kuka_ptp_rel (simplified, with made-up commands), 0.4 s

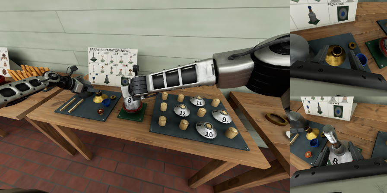R joints 105 -7 -114 85 -128 45 83, 507 188 138, 62 45 -64, 58 -81 0, 56. L joints 46 77 -52 79 -65 42 -44, 544 458 91, 67 -35 -65, -46 -89 1, 60. Torso joints 420. Camera 123 20 444, 75 18 -63, 23 -97 0

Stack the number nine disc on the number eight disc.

R: PTP_REL {A1 1.27, A2 2.32, A3 0.73, A4 5.24, A5 -1.41, A6 2.11, A7 2.33}
L: PTP_REL {A1 -0.01, A2 0.05, A3 -0.01, A4 0.10, A5 -0.03, A6 -0.04, A7 0.06}
